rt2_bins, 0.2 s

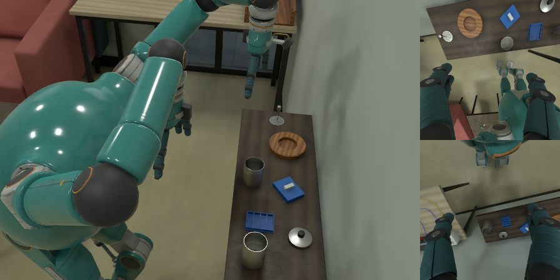R 303 -31 296, 0 0 -100, 0 100 0, 126, tips 0 -75 146, 12 74 147, -12 74 147. L 414 293 311, 0 0 -100, 0 -100 0, 126, tips 0 75 145, 12 -74 147, -12 -74 147. Base. Camera 582 -670 950, -21 71 -67, 95 31 3

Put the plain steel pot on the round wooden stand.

0 128 128 128 128 128 128 0 128 128 128 128 128 128 128 128 128 131 124 121 128 128 156 31 128 118 128 128 138 128 128 138 128 128 128 128
